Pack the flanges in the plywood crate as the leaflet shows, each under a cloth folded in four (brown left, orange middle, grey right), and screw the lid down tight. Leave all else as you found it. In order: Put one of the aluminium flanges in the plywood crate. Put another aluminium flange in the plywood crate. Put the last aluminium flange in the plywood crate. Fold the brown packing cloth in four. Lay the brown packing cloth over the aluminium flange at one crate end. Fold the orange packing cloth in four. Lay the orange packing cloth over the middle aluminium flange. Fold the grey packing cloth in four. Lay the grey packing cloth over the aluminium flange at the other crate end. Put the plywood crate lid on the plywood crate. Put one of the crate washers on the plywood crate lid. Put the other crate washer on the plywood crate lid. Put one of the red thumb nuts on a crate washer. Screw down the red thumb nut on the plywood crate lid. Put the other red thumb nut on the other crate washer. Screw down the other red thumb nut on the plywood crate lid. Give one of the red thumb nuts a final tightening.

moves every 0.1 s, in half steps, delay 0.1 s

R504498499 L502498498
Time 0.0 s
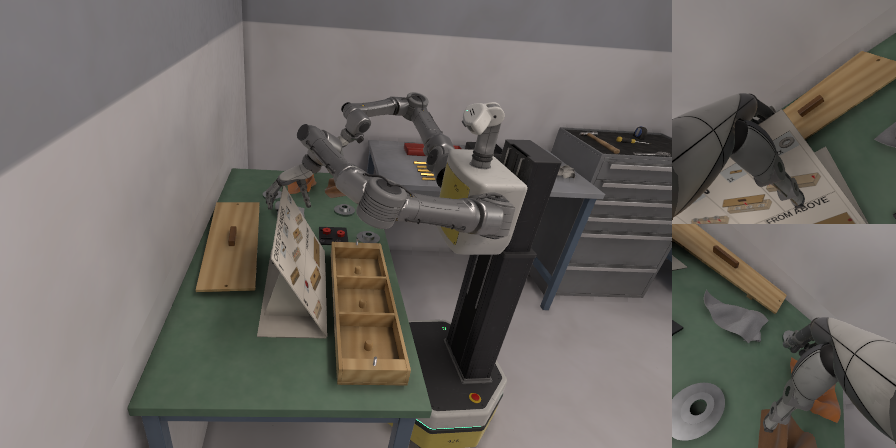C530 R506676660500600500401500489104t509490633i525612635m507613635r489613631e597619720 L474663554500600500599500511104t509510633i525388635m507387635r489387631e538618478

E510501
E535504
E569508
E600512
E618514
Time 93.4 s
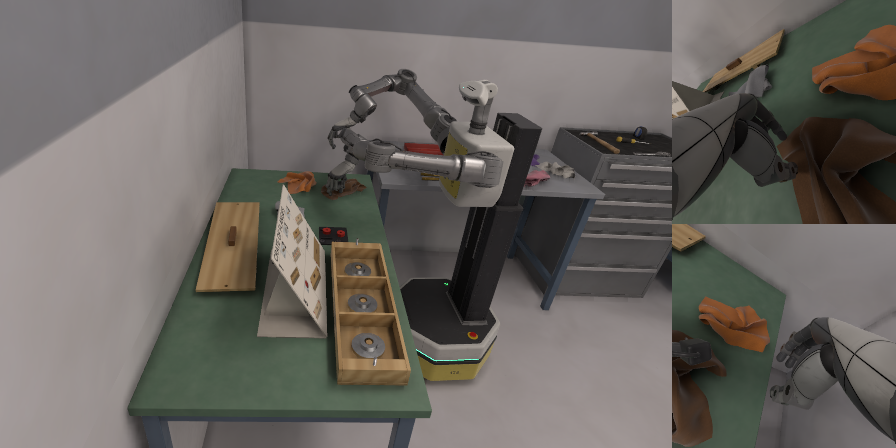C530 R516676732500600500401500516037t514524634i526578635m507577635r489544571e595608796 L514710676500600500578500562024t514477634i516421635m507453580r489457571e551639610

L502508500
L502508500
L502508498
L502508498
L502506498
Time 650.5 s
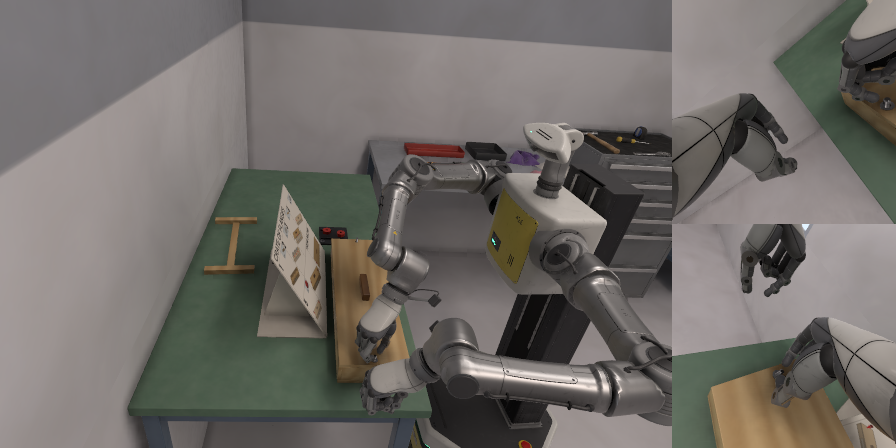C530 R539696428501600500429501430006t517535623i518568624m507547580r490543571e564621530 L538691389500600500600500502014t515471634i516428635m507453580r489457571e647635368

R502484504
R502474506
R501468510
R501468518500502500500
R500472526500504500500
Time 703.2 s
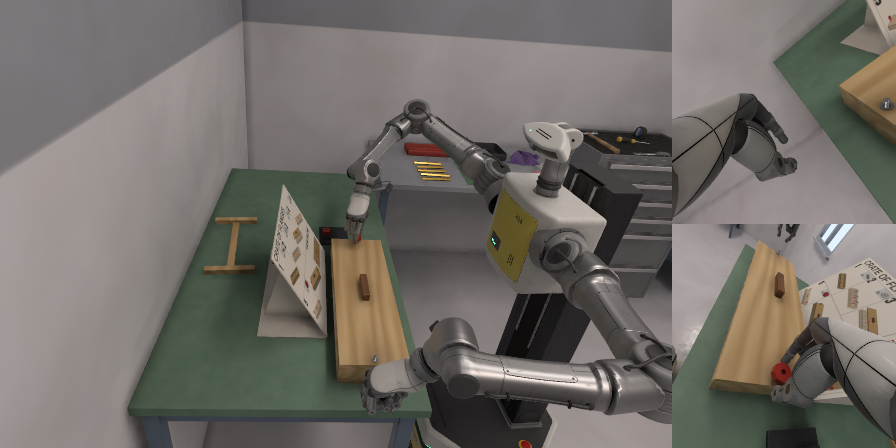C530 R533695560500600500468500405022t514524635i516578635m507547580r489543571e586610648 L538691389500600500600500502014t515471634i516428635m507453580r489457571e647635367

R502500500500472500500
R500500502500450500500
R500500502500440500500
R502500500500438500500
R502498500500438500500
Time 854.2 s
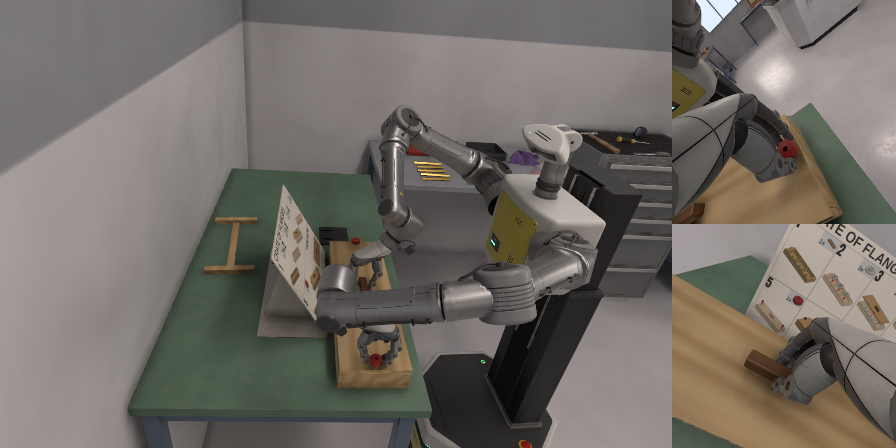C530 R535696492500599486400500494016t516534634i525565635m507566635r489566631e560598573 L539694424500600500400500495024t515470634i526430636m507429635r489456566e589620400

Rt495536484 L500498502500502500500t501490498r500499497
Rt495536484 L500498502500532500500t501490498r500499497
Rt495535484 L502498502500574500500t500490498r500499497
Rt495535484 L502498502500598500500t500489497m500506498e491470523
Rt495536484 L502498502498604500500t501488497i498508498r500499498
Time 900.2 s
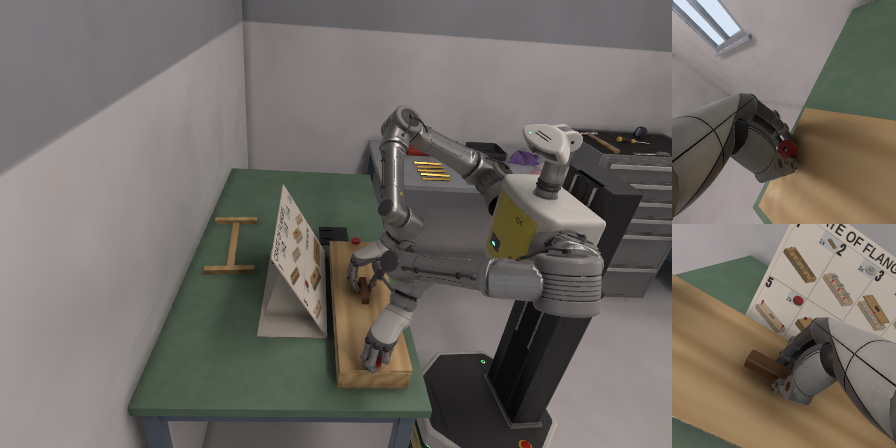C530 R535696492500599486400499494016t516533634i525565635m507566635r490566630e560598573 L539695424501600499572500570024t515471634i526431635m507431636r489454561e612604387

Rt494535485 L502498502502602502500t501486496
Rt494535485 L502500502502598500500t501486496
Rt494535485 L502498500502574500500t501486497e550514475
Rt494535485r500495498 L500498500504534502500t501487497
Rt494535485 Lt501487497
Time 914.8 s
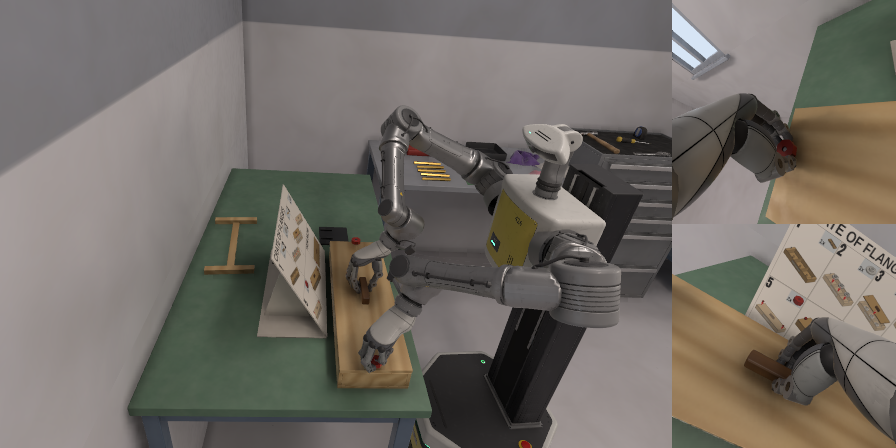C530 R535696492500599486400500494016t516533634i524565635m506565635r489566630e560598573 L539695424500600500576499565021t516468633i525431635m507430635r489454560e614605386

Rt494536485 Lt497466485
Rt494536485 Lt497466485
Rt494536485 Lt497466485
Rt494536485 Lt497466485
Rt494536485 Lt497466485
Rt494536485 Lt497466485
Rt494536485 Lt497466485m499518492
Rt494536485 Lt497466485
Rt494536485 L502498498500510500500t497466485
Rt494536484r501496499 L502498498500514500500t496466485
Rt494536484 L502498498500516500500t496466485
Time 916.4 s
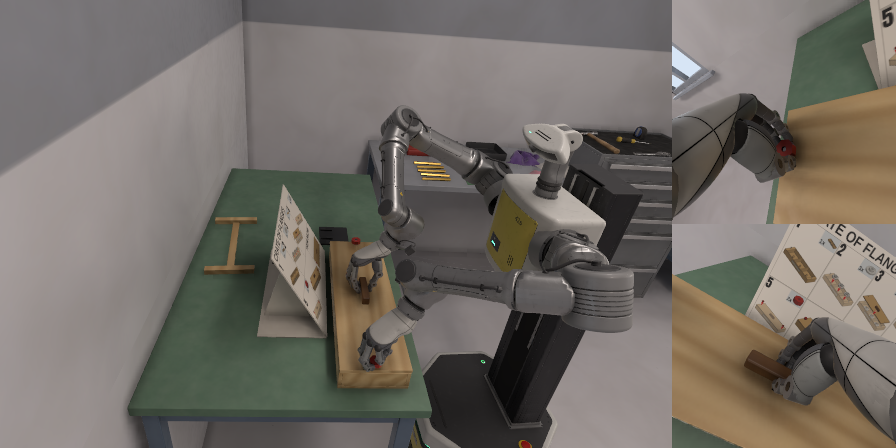C530 R535696492500599486400500494016t516533634i524565635m506566635r490566630e560598573 L539695424500600500586500551021t516468633i525431635m505430635r489454560e618606383

Rt494536485 L502498498500518500500t495466485
Rt494536485 L500498498500516500500t495466485
Rt494536485 L500498498502512500500t495466485
Rt494536485 Lt495466485
Rt494536485 Lt495466485
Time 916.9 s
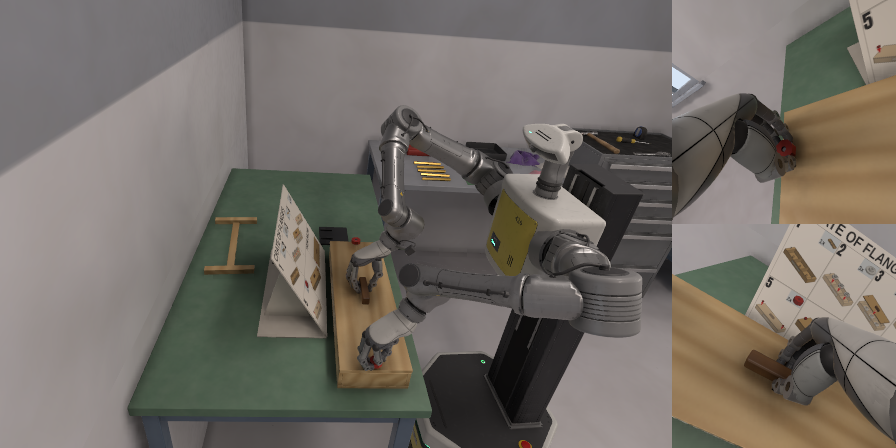C530 R535696492500599486400499494016t516533634i524565635m506566635r490566630e560598573 L539695424500600501590499543021t516468633i525431635m505430635r489454560e620606382

Rt494536485 Lt494466485m501518491
Rt494536485 Lt494466485
Rt494536485 Lt494466485
Rt494536485 Lt494466485m501518492
Rt494536485 Lt494466485
Rt494536485 Lt494466485
Rt494536485r499495498 L502498498498510500500t493466485
Rt494536485 L502498498498514500500t493466485i498516494
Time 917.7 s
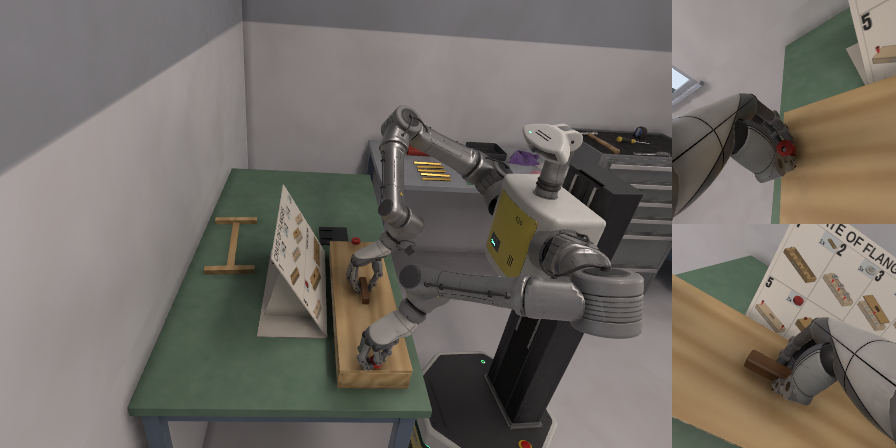C530 R535696492500599486400500494016t516533634i524565635m506566635r490566630e560598573 L539695424500600501591499542021t516468633i525432635m507430635r489454560e621606382

Rt494536484 L502498498500518500500t493466485
Rt494536484 L502498498500518500500t493466485
Rt494536484 L502498498500518500500t493466485
Rt494536485 L500498498500518500500t493466485
Rt494536485 L500498498500518500500t493466485
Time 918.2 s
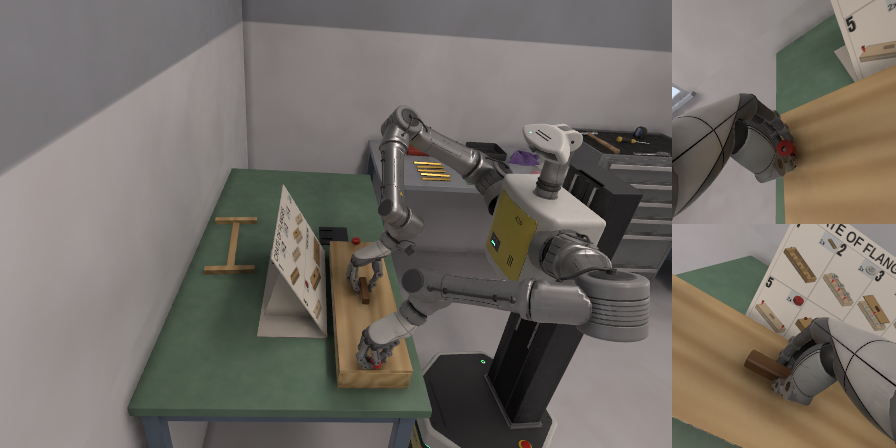C530 R535696492500599486400500494016t516533633i524565635m506565635r489566630e560598573 L539695424500600500595499531021t516468633i526432635m507430635r489454560e623607380

Rt494536485 L502498498500518500500t493466485m500517492
Rt494536485 L502498498500518500500t493466485
Rt494536485 L500498496500516500500t493466485
Rt494536485 L500498496500512500500t493466485
Rt494536485 Lt493466485
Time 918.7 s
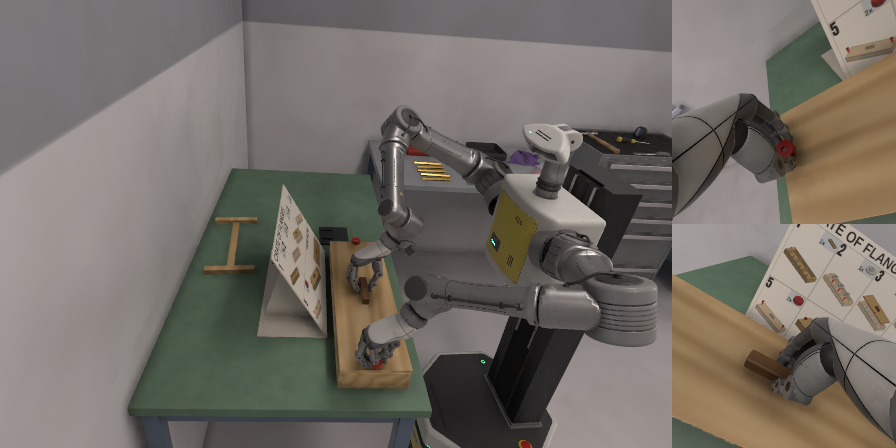C530 R535696492500599486400499494016t516533634i524565635m506566635r489566630e560598573 L539695424501600500598499520022t516469633i526432635m507430635r489454560e625608379

Rt494536485 Lt493466485m499517493
Rt494536485 Lt493466485
Rt494536485 Lt493466485
Rt494536485 Lt492466485m500517492
Rt494536485 Lt492466485
Rt494536485 Lt492466485
Rt494536485 L502498502500500500500t492466485
Rt494536485 Lt492466485
Rt494536484 Lt492466485
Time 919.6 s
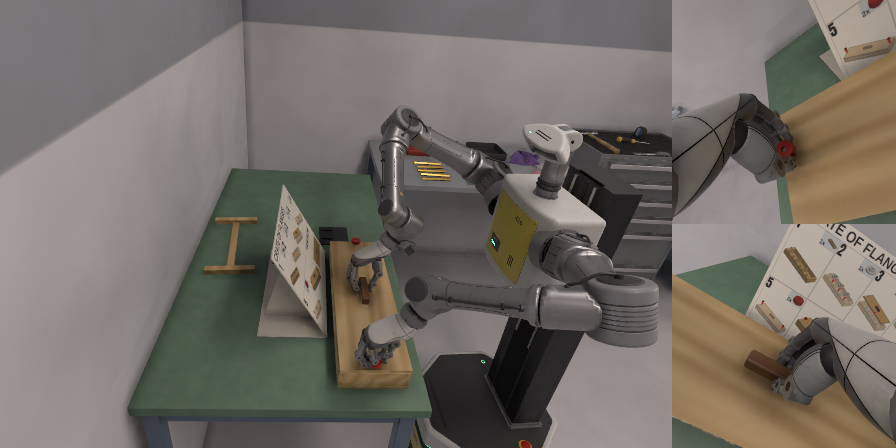C530 R535696492500599486400500494016t516533634i524565635m506565635r489566630e560598573 L539695424500600500598500522021t516468633i526432635m507430635r489454560e625608379

Rt494536484r500496499 Lt492466486
Rt494536485 L502498502500500500500t492466486
Rt494536485 Lt492466485
Rt494536485 Lt492466485
Rt494536484r500495498 Lt492466485
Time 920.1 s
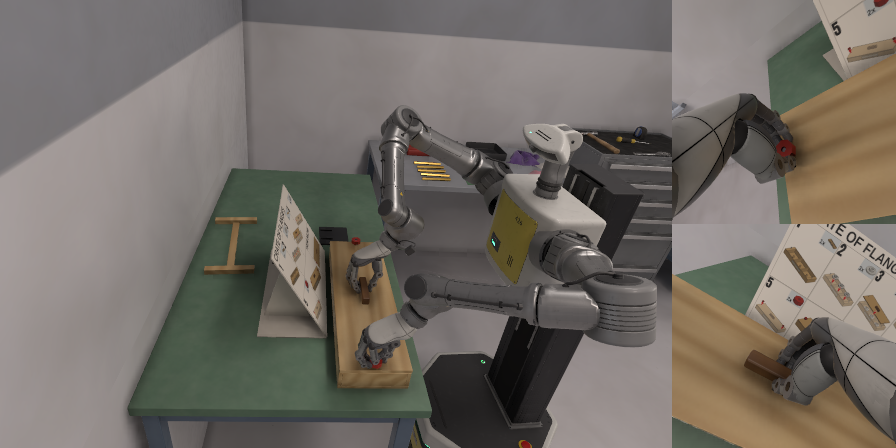C530 R535696492500599486400500494016t516533634i524565635m506565635r489566630e560598573 L539695424500600500597500523021t516468633i526432635m507430635r489454560e625608380

Rt494536485 Lt494468487i498515495m499517493
Rt494536485 Lt495484495i499507498m500508497
Rt494536485 Lt500501500i499500500m500501500
Rt494536484 Li500499500m501500500
Rt494536484 Lm500499500
Rt494536485 Lt500500499i500499500
Rt494536485 Lt500501500i500499500m500499500
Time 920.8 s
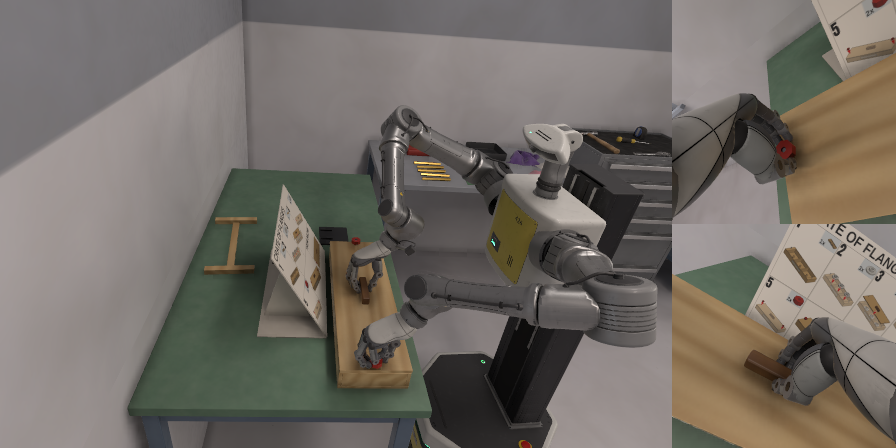C530 R535696492500599486400499494016t516533634i524565635m506565635r489566630e560598573 L539695425500600500598500522026t515471633i526430635m507427635r489454560e625608379

Rt494536485 Lt499505500i500495500m500495500r500501501
Rt494536485 Lt499507501i500493500m500493500r500502505
Rt494536485 Lt499505501r500502508
Rt494536484 Lm500498500r500501508
Rt494536484 Lm500501500r500501506
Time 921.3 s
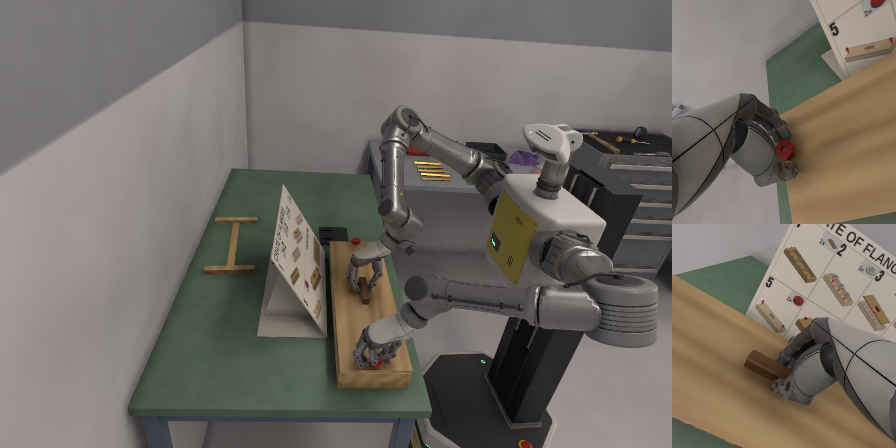C530 R535696492500599486400500494016t516533634i524565635m506565635r489566630e560598573 L539695425500600501598499522040t514477634i526422635m507421635r489456567e625608379

Rt494536485
Rt494536485 Lt500499500r500500502
Rt494536485
Rt494536484
Rt494536484
Rt494536485
Rt494536485
Rt494536485
Rt494536484 L500498500500480500500
Rt494536484 L500498498500440498500
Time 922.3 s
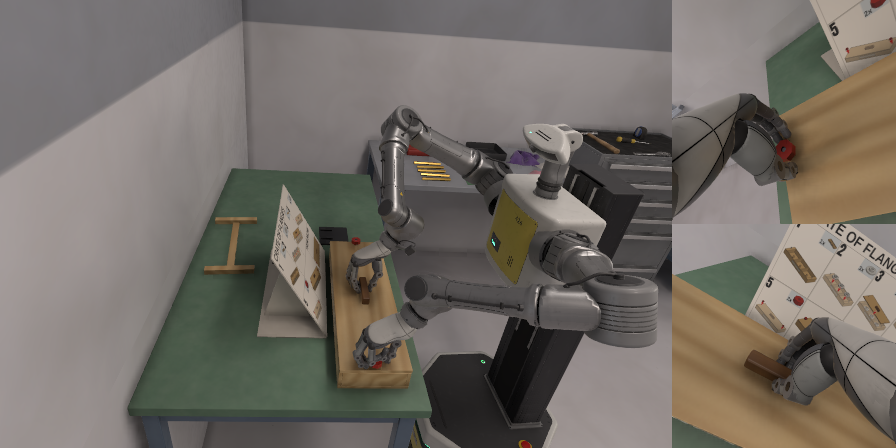C530 R535696492500599486400499494016t516533634i524565635m506565635r489566630e560598573 L539695424500600501596499527039t514477634i526422635m507422635r489456571e624608380

Rt494536485 L500498500500408498500
Rt493536485 L500498502498394500500e404488556
Rt494536485r500496499 L500498502496392500500
Rt494536484 L500498502496392498500
Rt493536484 L500500502496392498500e414512561
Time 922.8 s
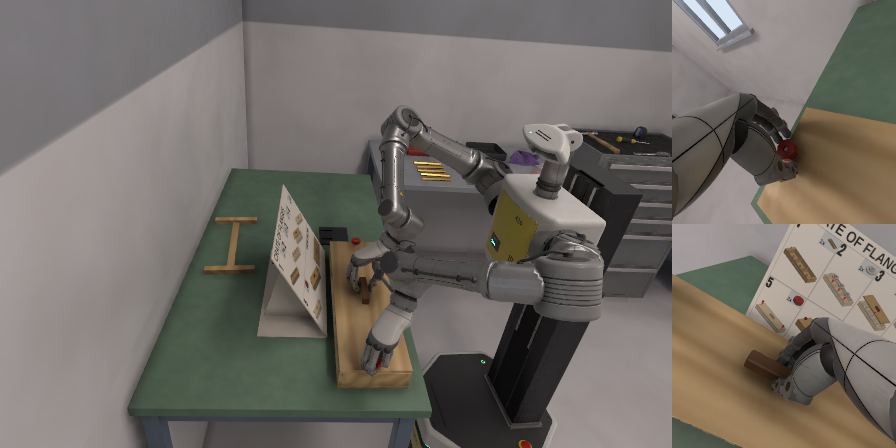C530 R535696492500599486400500494016t516533634i524565635m506565635r489566630e560598573 L539695424500600502536498593039t514477634i526422635m507422635r489456571e604606392

Rt493536485r500495498 L502500502496392498500
Rt493536485 L502498504498394498500
Rt493536485 L500498504498394498500
Rt494536484 L500500500498422498500
Rt493536484 L500500498498464498500
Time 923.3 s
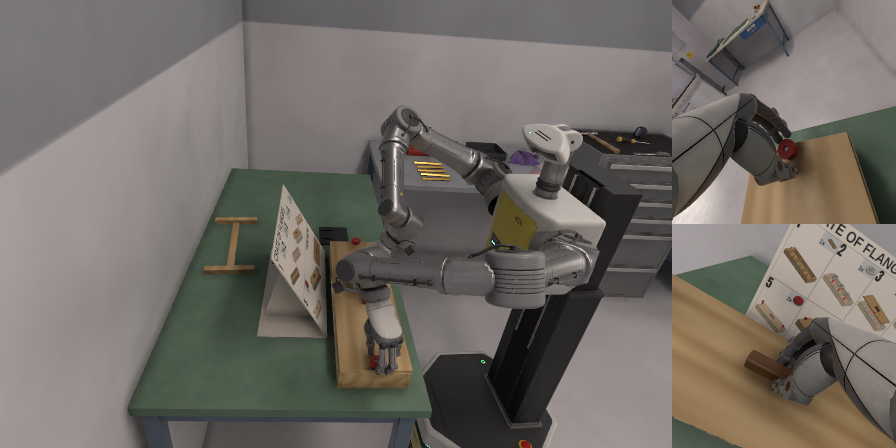C530 R535696492500599486400500494016t516533634i524565635m506565635r489566630e560598573 L539695424500600500448500585039t514477634i526422635m507422635r489456571e590612402

Rt494536484r500496499 L500498498500490500500
Rt494536484
Rt493536485
Rt493536485
Rt493536485
Rt493536484
Rt493536484 L502498500
Rt493536485
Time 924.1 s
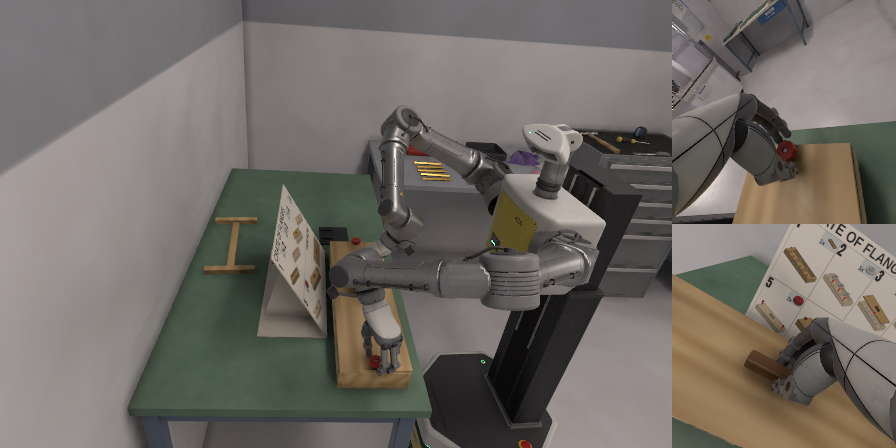C530 R535696492500599486400500494016t516533633i524565635m506565635r489566630e560598573 L539695423500600500444500583039t514477634i526422635m507422635r489456571e590613402

Rt493536485
Rt493536485
Rt493536484
Rt493536484r500495498
Rt493536484 Lt500498500i500501500m500502500
Rt493536485 Lt501496500i500504500m500505500
Rt493536485 Lt501496500m500505500
Rt493536484 Lt501496500i500504500m500505500
Rt493536484 Lt501497500i500504500m500505500
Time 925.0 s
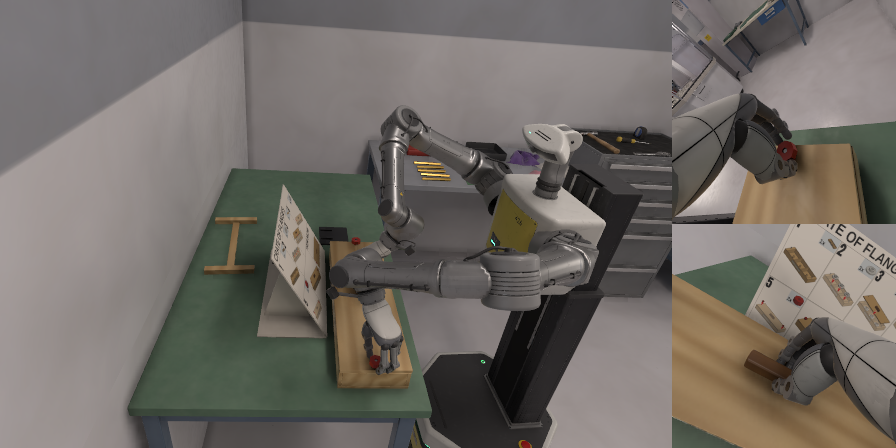C530 R535696492500599486400500494016t516533634i524565635m506565635r489566630e560598573 L539695423500600500444500583030t515473634i526426635m507427635r489456571e590613402

Rt493536484 Lt500501500i500504500m500505500
Rt493536484 Li500504500m500501500
Rt493536485 Li500504500
Rt493536485 Li500504500
Rt493536484 Li500505500
Rt493536484 Lt501493499i499503499m500504499
Rt493536484 Lt501484497i499506498m500508497r500500497
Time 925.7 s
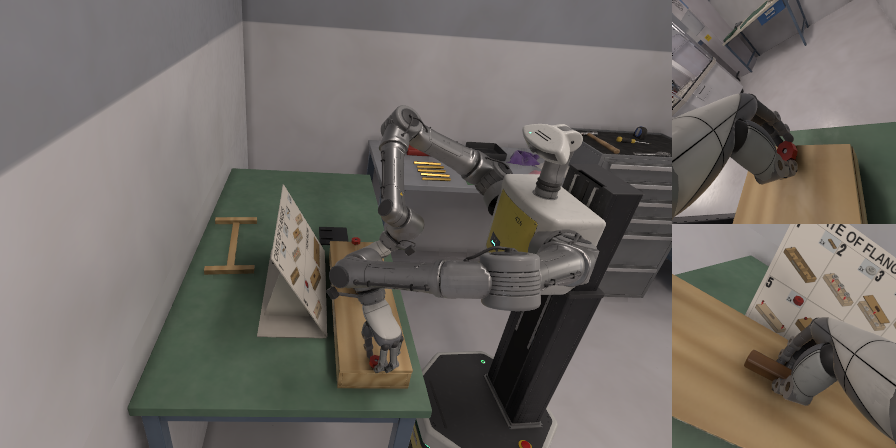C530 R535696492500599486400499494016t516533633i524565635m506565635r489566630e560598573 L539695423500600500444500583026t515473634i526433636m507429636r489456571e590613402

Rt493536485 L502500502t502481495i498508497m500509496
Rt493536485 Lt502479494i498510497m499511496r500500497
Rt493536484 Lt502476492i498512496m499512495r500500497
Rt493536484 Lt502475491i498513495m499513494r500500497
Rt493536484 Lt502471490i498514495m499515494r500500497
Rt493536484 L502498502498502500500t503466486i497517493m499517492r500499497
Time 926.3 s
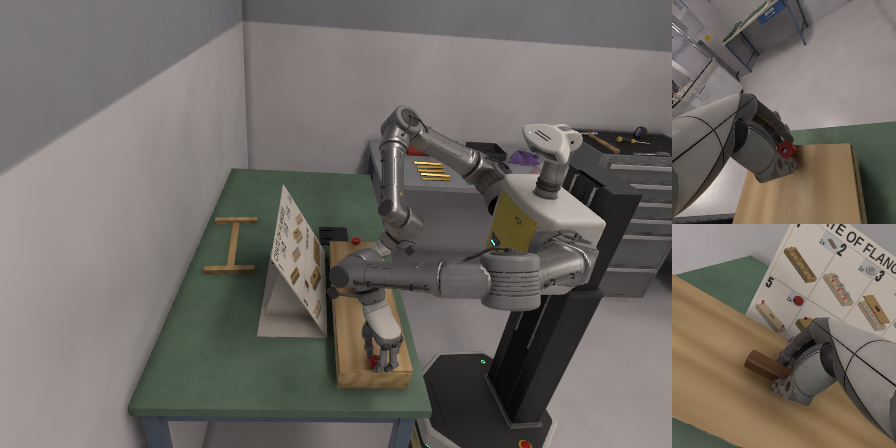C530 R535696492500599486400500494016t516533633i524565635m506565635r489566630e560598573 L539695423500600500444500583022t515471634i525434635m507431635r489456566e590613402

Rt493536484 L502498502500506500500t503464485m499518492r500499497
Rt493536484 L502498502500510500500t503464485r500499497
Rt493536484 L502498500500514500500t503465485r500499497e500492504
Rt493536484 L502498500500514500500t503465485
Rt493536484 L504498502500514500500t503465485i498517493r500499499
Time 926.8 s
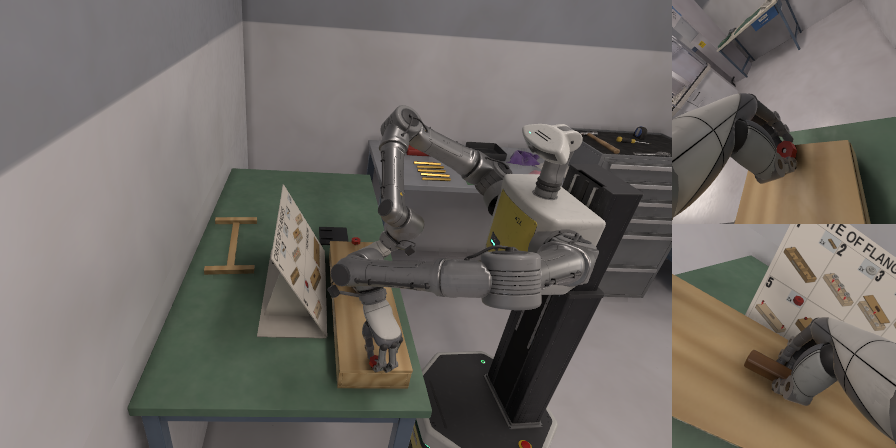C530 R535696492500599486400500494016t516533633i524565635m506565635r489566630e560598573 L539695423500600500452500588022t515470633i525434635m505431635r489455561e590611402

Rt493536485 L504498502500514500500t503465485
Rt493536484 L504498500500514500500t502465485
Rt493536484 L504498500500516500500t502465486
Rt493536484 L504498502500516500500t502465485
Rt493536484 L504498502500514500500t502465486
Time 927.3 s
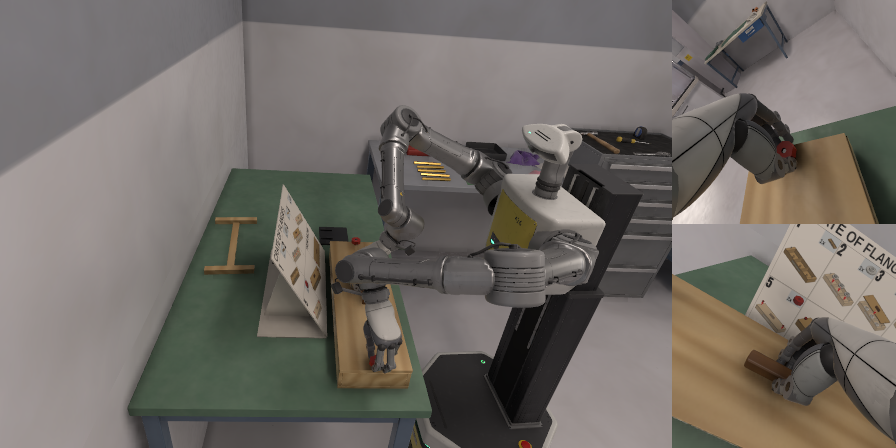C530 R535696492500599486400500494016t516533633i524565635m506565635r489566630e560598573 L538695423500600500463500593021t515470633i525435634m505432635r489454561e592610401

Rt493536484 Lt502465486
Rt493536484 L504498500498506500500t502465486
Rt493536484 Lt501465486
Rt493536484 Lt501465486
Rt493536484 L506498500t501465486
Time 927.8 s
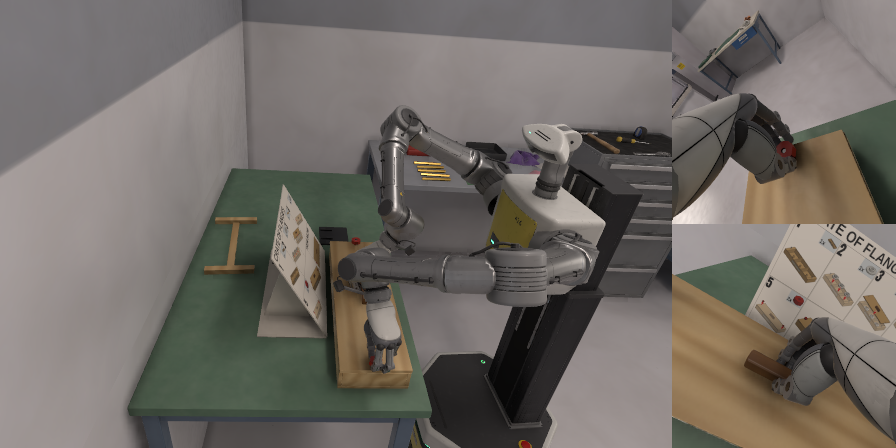C530 R535696492500599486400500494016t516533633i524565635m506565635r489566630e560598573 L538695423500600500467500594021t515470633i525434635m505432635r489454561e592610401

Rt493536484 Lt501465486
Rt493536484 Lt501465485
Rt493536484 Lt500465486
Rt493536484 Lt500465486
Rt493536484 Lt500465486i497516494
Rt493536484 Lt500465486
Rt493536484 Lt500465486
Rt493536484 L504498500500504500500t500465485
Rt493536484 L504498500500510500500t499465485
Rt493536484 L504498500500514500500t499465485
Rt493536484 L506498500500516500500t499465485
Rt493536484 L506498500500518500500t499465485
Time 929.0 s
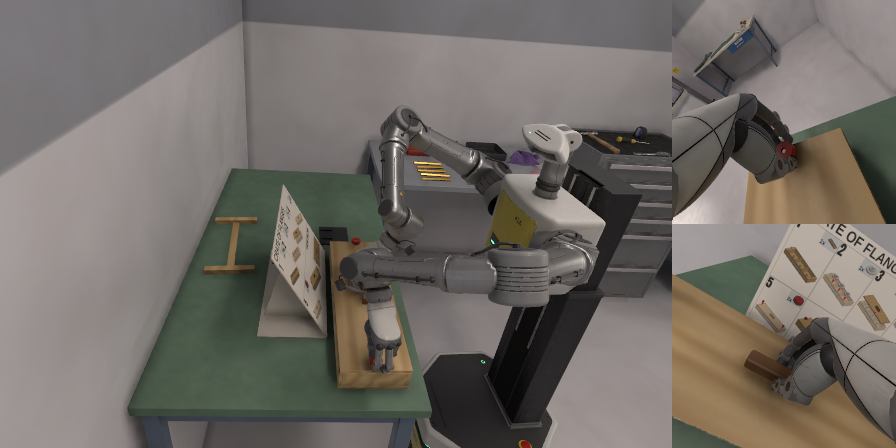C530 R535696492500599486400500494016t516533634i524565635m506565635r489566630e560598573 L538695423500600500473500596021t515470633i524434635m504432635r489454561e592609400

Rt493536484r500496499 L506498500500518500500t498466486i498517493
Rt493536484 L506498500500518498500t498466486
Rt493536484 L506498500500518498500t498466486m502517492
Rt493536484 L504498500500518500500t498466485
Rt493536484 L506498500500520500500t497466485
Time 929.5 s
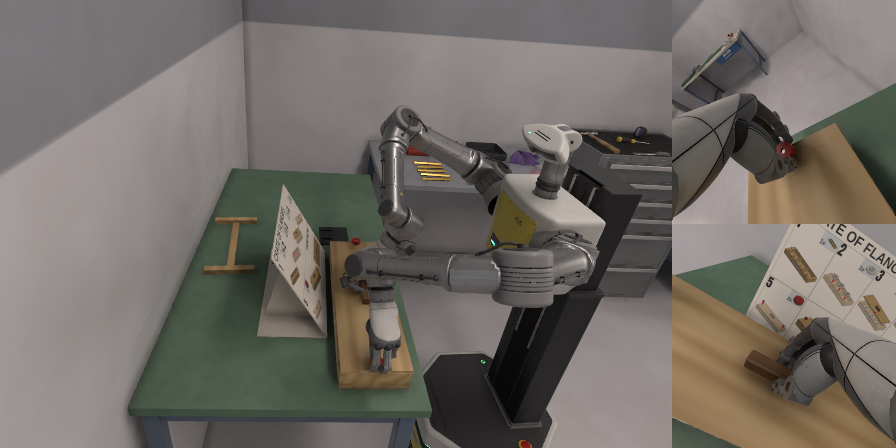C530 R535696492501599486400500494016t516533634i524565635m506565635r489566630e560598573 L538695423500600500484500599021t515470633i524434635m506431635r489454561e594609399

Rt493536484 L506498500500518500500t497465486
Rt493536484 L506498500500514500500t497465486i498516494m500517492
Rt493536484 Lt497465485
Rt493536484 Lt497465485
Rt493536484m500490496 Lt497465486
Rt493536484 Lt497465486
Rt493536484 Lt496465486i498514495
Rt493536484 Lt496465486
Rt493536484r500495498 Lt496465486
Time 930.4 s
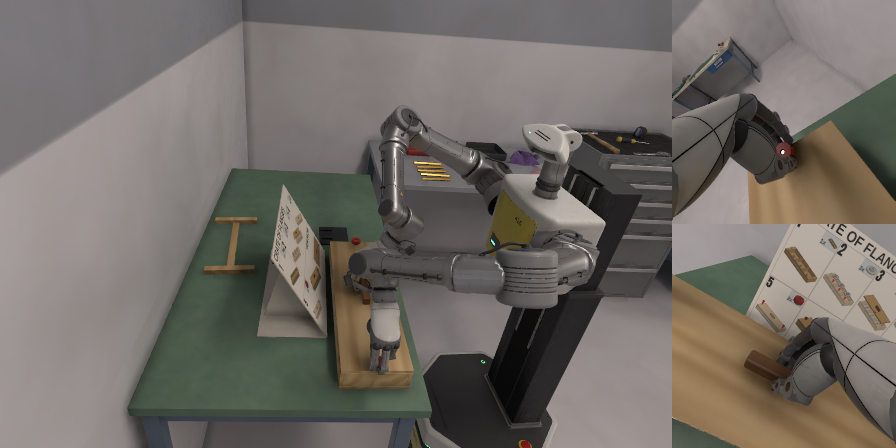C530 R535696492501599486400500494016t516533633i524565635m506565635r489566630e560598573 L538695423500600500491500600021t515470633i524435634m506431635r489454561e595608399

Rt493536484 L502498502500500500500t496465486
Rt493536484 Lt496465486
Rt493536484 Lt496466486m500518492
Rt493536484 Lt495466486
Rt493536484 L502498502500500500500t495466486
Rt493536484 Lt495466486
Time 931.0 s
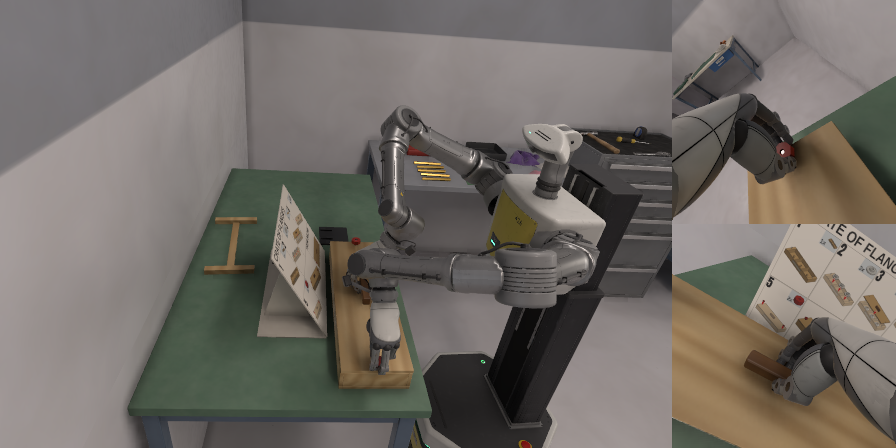C530 R535696492500599486400500494016t516533633i524565635m506565635r489566630e560598573 L538695423500600500489500599021t515470633i524435635m506431635r489454561e594609399

Rt493536484 Lt495466486
Rt493536484 Lt495466486
Rt493536484 L502498502500500500500t495466486
Rt493536484 Lt494466486
Rt493536484 Lt494466486
